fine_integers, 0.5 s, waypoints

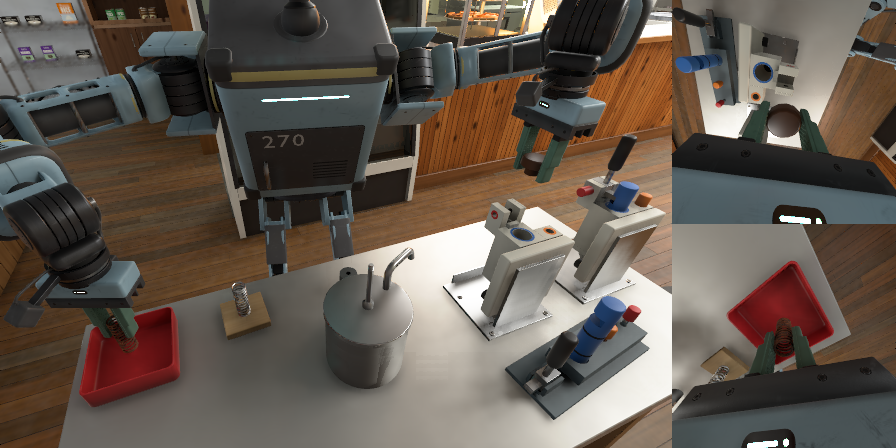R 475 -331 84, 1 0 -100, -16 -99 -1, 24. L 403 350 269, 0 0 -100, -98 -18 0, 40. Base. Camera 861 -51 538, -79 13 -60, 16 99 0
47481,-33113,8425,-31274,2451,-110,2376,40262,34982,26871,-24147,20089,-47,3986,0,0,0

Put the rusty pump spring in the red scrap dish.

47446,-33103,5367,-31272,2453,-127,1521,40259,34984,26888,-24148,20088,-46,3017,0,-1,0
